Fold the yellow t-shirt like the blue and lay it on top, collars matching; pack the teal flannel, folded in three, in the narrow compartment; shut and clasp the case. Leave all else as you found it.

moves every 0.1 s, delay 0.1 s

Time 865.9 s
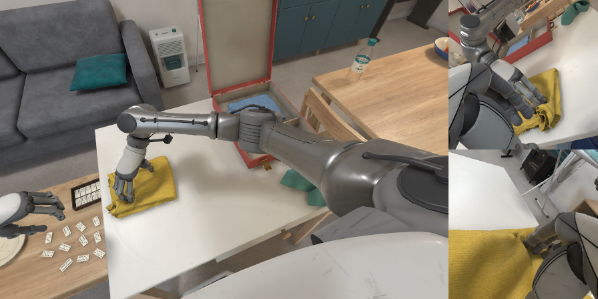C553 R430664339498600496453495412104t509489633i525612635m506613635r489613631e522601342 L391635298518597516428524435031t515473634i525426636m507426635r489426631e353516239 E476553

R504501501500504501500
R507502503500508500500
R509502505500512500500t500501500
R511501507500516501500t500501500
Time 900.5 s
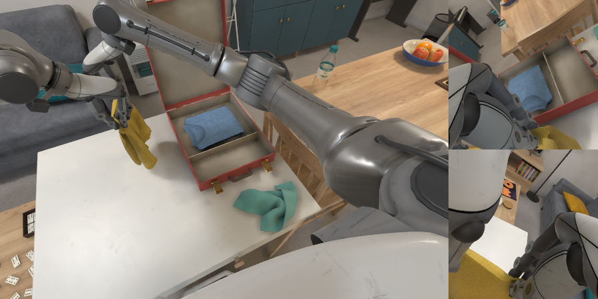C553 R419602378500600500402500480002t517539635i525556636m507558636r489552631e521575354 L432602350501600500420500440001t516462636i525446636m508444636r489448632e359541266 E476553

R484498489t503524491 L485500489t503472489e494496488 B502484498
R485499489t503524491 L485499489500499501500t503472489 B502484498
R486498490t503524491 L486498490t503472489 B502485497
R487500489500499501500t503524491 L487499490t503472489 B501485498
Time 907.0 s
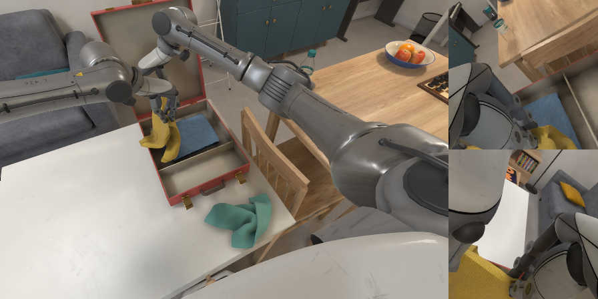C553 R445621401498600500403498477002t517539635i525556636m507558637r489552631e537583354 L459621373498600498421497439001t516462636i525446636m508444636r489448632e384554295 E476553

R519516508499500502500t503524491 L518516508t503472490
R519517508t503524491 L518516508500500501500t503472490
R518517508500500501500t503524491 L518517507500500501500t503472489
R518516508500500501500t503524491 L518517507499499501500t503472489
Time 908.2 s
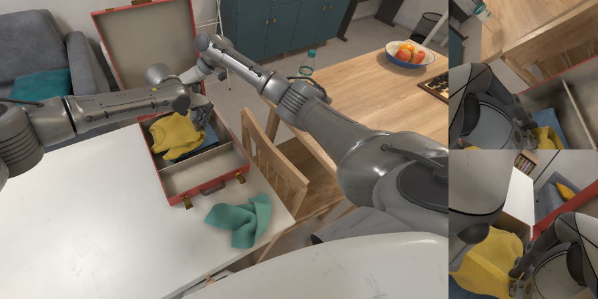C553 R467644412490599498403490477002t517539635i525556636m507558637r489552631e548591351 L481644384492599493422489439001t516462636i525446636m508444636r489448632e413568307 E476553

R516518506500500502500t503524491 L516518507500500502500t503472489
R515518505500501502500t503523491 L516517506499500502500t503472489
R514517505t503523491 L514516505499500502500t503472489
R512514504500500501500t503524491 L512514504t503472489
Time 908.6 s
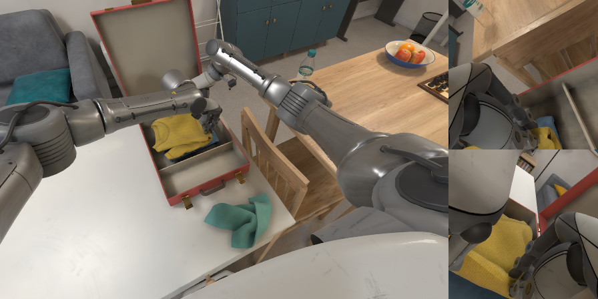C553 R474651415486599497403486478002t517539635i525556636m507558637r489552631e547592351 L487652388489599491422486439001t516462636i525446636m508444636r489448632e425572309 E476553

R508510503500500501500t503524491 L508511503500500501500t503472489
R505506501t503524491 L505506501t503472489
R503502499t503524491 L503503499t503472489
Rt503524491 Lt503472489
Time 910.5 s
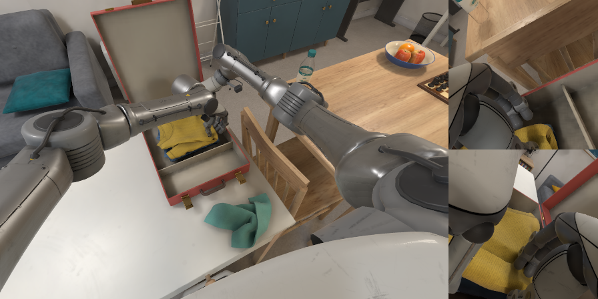C553 R477656417485599496404484478025t515530634i525572635m506571635r489571631e545592351 L491656390488599490422485439026t515471634i525428635m506431634r489428631e432575310 E476553

hold
Lm500493502
R499498497
Lm500492501
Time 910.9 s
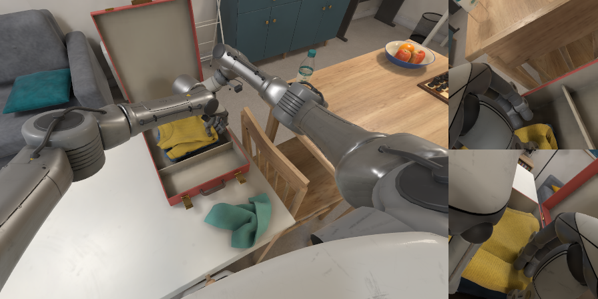C553 R477656417484599496404484478025t515531634i525571635m506571635r489571631e545592351 L491656390487599490422484439026t515471634i524428635m506431635r489428631e432574310 E476553

L501498498
R500497498 L501497499500500500500m500492502
R500495498 L502495499m500492502
R501491498501500499500 L502491498m500492502
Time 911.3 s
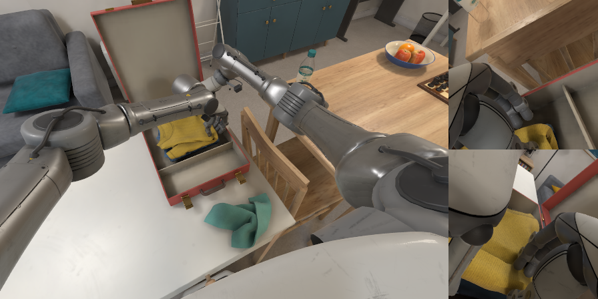C553 R476655417484599496404484478025t515531634i525571635m506571635r489571631e546592351 L491656390488599490422484439026t515471634i524428635m506429635r489428631e432574310 E476553

R501488498 L502487498501500499500
R500485497 L501485498
R500484497500499500500 L499484498m501499500
R501483498500500499500 L498483498501499499500m500505499
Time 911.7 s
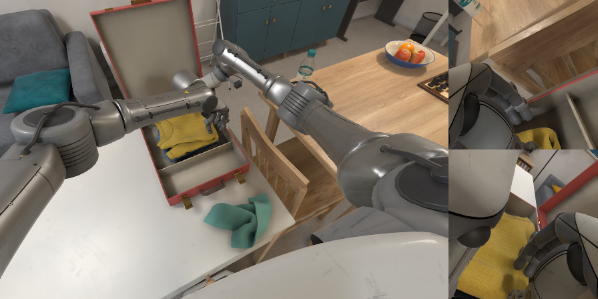C553 R477650417485599497404485477025t515531634i525571635m506571635r489571631e549592351 L491651390488599491422485439030t515471634i524428635m506422636r489428631e429571310 E476553

R502482498500502498500 L497483497501497499500m500506499
R503481498500504498500 L494483495502495498500e485489501
R505480498500504498500 L492482493502494498500e480490498
R507478498501504498500 L488481492502494498500e477490497
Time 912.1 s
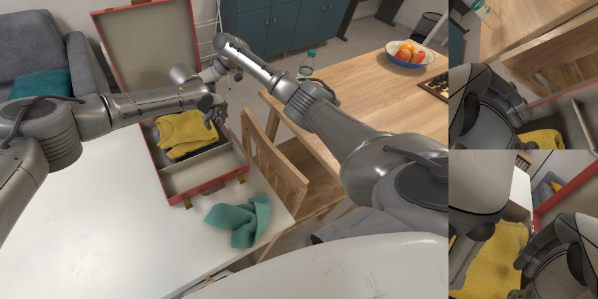C553 R478643417488599498402488481025t515531634i525571635m506571635r489571631e554591351 L489644389491599493426489434027t515471634i524428635m506428635r489428631e421567310 E476553

R508478497501504498500 L486483491501494498500
R510479496500505498500 L484485491501494498500
R510482496500505497500e514493502 L484489490501494498500
R510484494500505497500 L482493489502493498500
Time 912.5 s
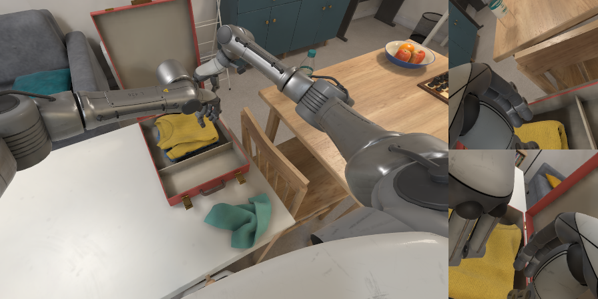C553 R482635416492600499401492488025t515531634i525571635m506571635r489571631e562589351 L484638386494600494432492427027t515471634i524428635m506428635r489428631e410564307 E476553

R511485492500506498500 L479497489502490499500
R514487487500508499500 L475499489501488499500
R517488482500509498500 L471500489501488499500
R520488477499509498500 L467500488502488499500
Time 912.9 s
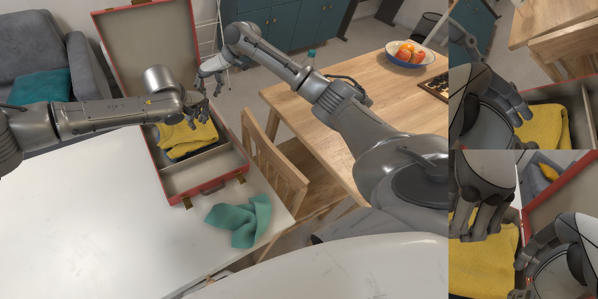C553 R487631413494600500400494497025t515531634i525571635m506571635r489571631e569589350 L476638382496600496442495419027t515471634i524428635m506428635r489428631e402565304 E476553

R521489474499508498500 L464500488502488499500
R522490472500508498500 L463501488501488499500
R522492471500508498500 L465501489501488499500e476506482
R520493471499508498500 L469501489502488499500e479506483
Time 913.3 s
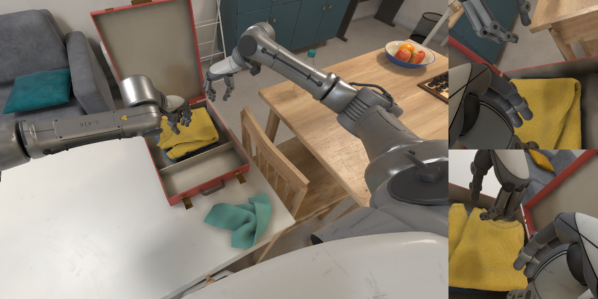C553 R496626403497600501400497509025t515531634i525571635m506571635r489571631e584591345 L461638378498600498457497410027t515471634i524428635m506428635r489428631e390569296 E476553

R518495473499509498500 L473501489502488499500
R515497475499508499500 L477502490501489499500
R512499476499507499500 L481502491500490500500
R511499478499506500500 L484503491500491500500
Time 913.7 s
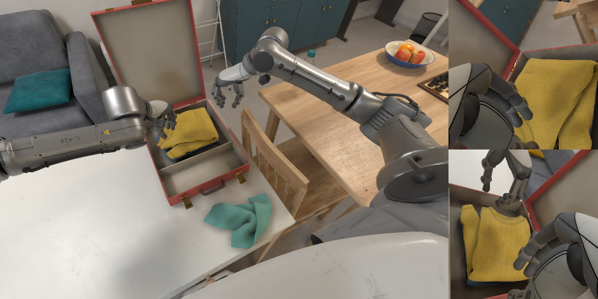C553 R504625391499600500403499522025t515531634i525571635m506571635r489571631e598592336 L450639375500600500474500403027t515471634i524428635m506428635r489428631e380573288 E476553

R510499479500506500500 L487504491500491500500
R510500480500506500500 L487505492500491500500
R509500480499506500500 L489505493500491500500
R509499480499506500500 L490507494500491501500
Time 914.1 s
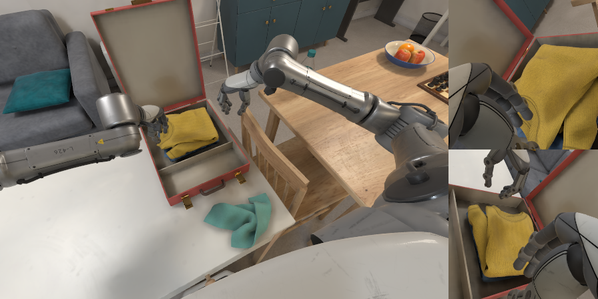C553 R508625383499600500405499531025t515531634i525571635m506571635r489571631e605593331 L445641372500600500487500401027t515471634i524428635m506428635r489428631e378577284 E476553

R509499482500506499500 L492507495500491501500
R507499485500504499500 L495506495500493500500
R503500491500502500500 L498503497500496500500
hold
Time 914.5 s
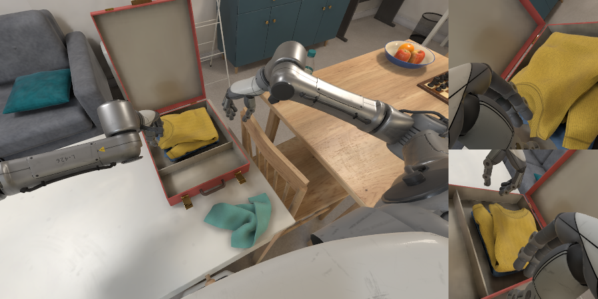C553 R511625378499600500407499537025t515531634i525571635m506571635r489571631e609594327 L442643371500600500497500400027t515471634i524428635m506428635r489428631e378580283 E476553

R500499499
L499499499
hold
hold
L500499499500499500500
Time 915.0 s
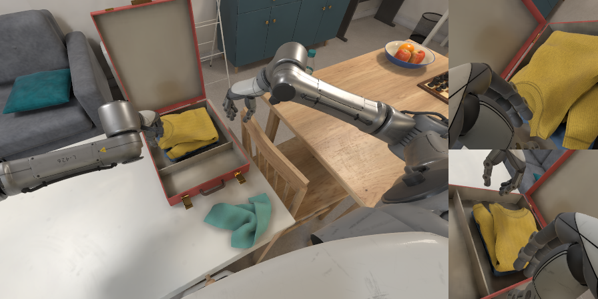C553 R511625378499600500407499537025t515531634i525571635m506571635r489571631e609593326 L442643371499600500497500400027t515471634i524428635m506428635r489428631e378580283 E476553

L500500500500498500500
L500501500500496500500
L500502501501494500500
L500503502501491500500
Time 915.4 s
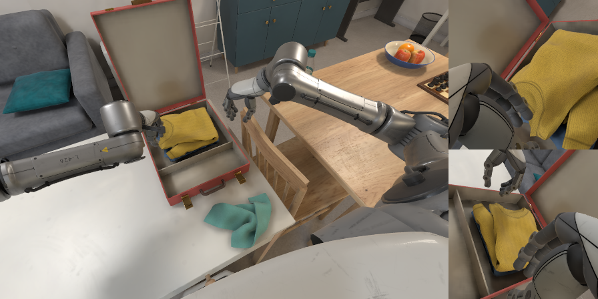C553 R511625378499600500407499537025t515531634i525571635m506571635r489571631e609593326 L442644371499600500502500400027t515471634i524428635m506428635r489428631e379582283 E476553

L501504502500489500500
L501505503500488500500e512507507
L500506503500488500500e512507506
L500506502500488500500e513508506
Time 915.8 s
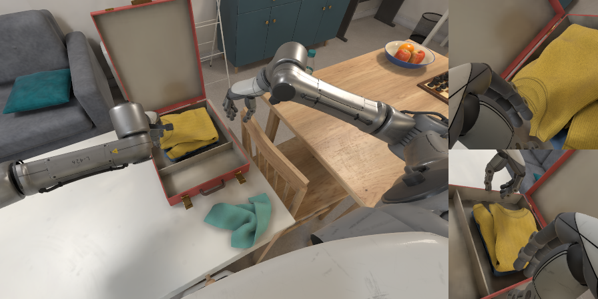C553 R511625378499600500407499537025t515531634i525571635m506571635r489571631e609593326 L443647373500600500519500402027t515471634i524428635m506428635r489428631e384585285 E476553

L501506502501487500500e513509505
L501506502501487500500e514510506
L500508502500488500500
L500513502500490500500
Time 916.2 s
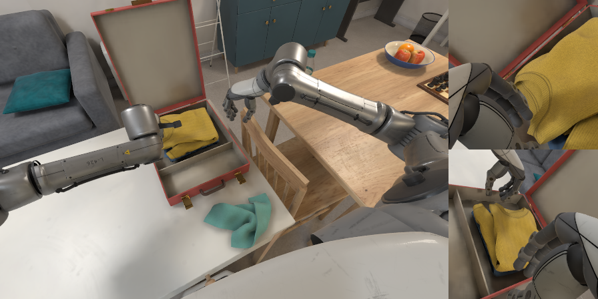C553 R511625378499600500407499537025t515531634i525571635m506571635r489571631e609593326 L443649374500600500534500406027t515471634i524428635m506428635r489428631e387588287 E476553

L501520503500493500500
L501523502500496500500
L500521501501497500500
L500515500
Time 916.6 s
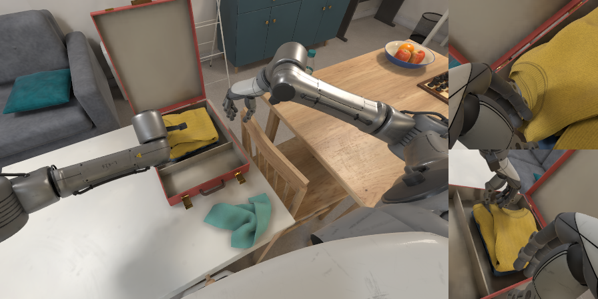C553 R511625378499600500407499537025t515531634i525571635m506571635r489571631e609593326 L443659376501600500543500410027t515471634i524428635m506428635r489428631e394595287 E476553

L500509499
L500506498
L500505498499500500500i501499501
hold
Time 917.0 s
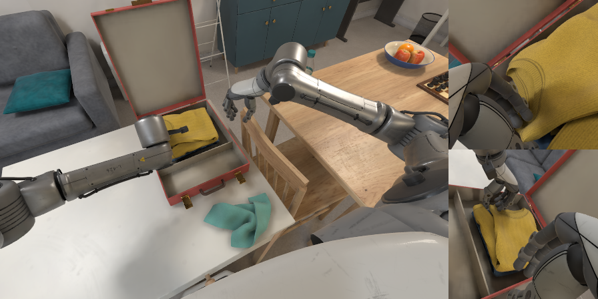C553 R511625378499600500407499537025t515531634i525571635m506571635r489571631e609594327 L443660377500600501544501410025t515471634i525430634m506429635r489428631e394596287 E476553

Li501498501m500498501
Li500498501m500499501r500502500
R499499499 L499503498t501497501i500502501m500503501r500505500
L499501499m500504501r500505500
L499500500t501496500i500503500m500504500r500505500e501496503
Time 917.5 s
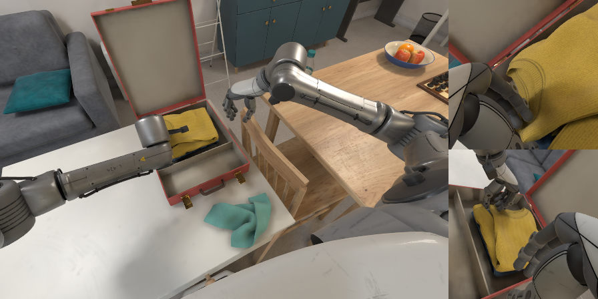C553 R511625378499600500407499537025t515531634i525571635m506571635r489571631e609594327 L443660377500600501544501410022t515470634i525432635m506431635r489431632e394596287 E476553

L499499500t501494500i500504500m500505500r500505500e501495504
L498499501i500504500m500505500r500505500
L498499502t501495500m500505500r500506500
L498499502t501495500i500504500m500505500r500506500
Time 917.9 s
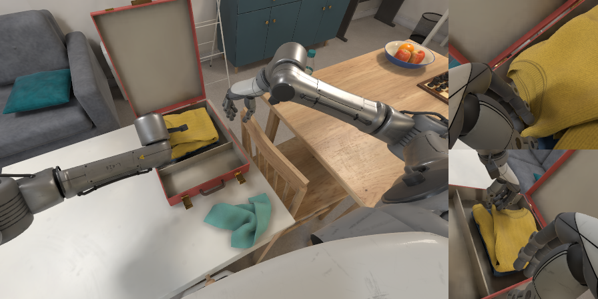C553 R511625378499600500407499537025t515531634i525571635m506571635r489571631e609594326 L443659377500600500544500410011t516464635i525437635m506437635r489437632e394594288 E476553

L497499502t501495500i500504501m500505500r500506500
L497499502t501495500m500505500r500506500
L498499502t501495500i500505500m500505500r500506500
Lt501494500i500506500m500506500
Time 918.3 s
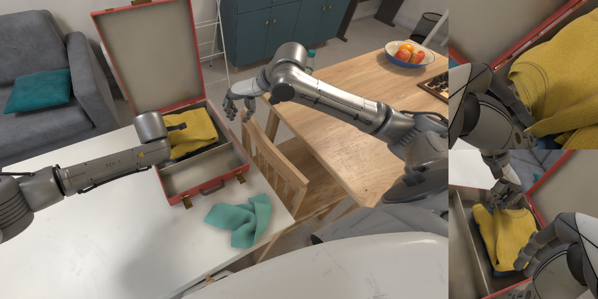C553 R511625378499600500407499537025t515531634i525571635m506571635r489571631e609594327 L442659379500600500544500410002t517460635i524442636m506443636r489445632e395594288 E476553

Lt501493499i500506499m500506499
Lt501494499i500504499m500502499
Lt502487496i499505498m500504498
Lt502482494i498508497m499506497
Lt503479493i497510497m499507497
Lt503479493
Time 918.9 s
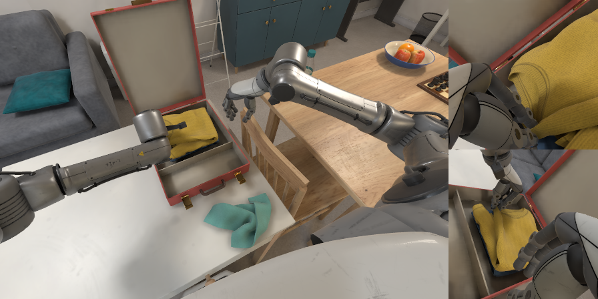C553 R511625378499600500407499537025t515531634i525571635m506571635r489571631e609594327 L442659379500600500544500410000t517460636i525444636m507445636r489448632e395594288 E476553

Lt503479493i498510496
Lt503479493
Lt503479493
Lt502479493
Lt502480493
L499499499t502480493
L499498499t502480493
L500495499t502480493
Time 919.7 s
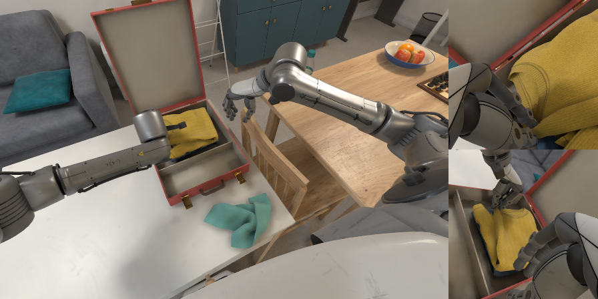C553 R511625378499600500407499537025t515531634i525571635m506571635r489571631e609594327 L442659379500600500544500410000t517459636i526445636m506445637r489448632e395594288 E476553

L501492499t502480493
L501489499500499500500t502480493
L501487498t502480493
L501485498t502480493
